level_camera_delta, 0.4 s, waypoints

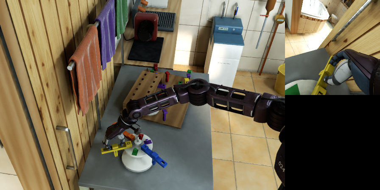R -102 966 798, 3 100 0, -97 3 -26, 39, tips 13 12 104, 20 64 105, 5 64 105, -9 34 53, -18 33 48. Base. Camera 1093, 1 65 76, 100 -2 0

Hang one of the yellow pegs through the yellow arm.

R500489500500500500498t500502500i500500500m500500500r500500502l500500501 B500500500
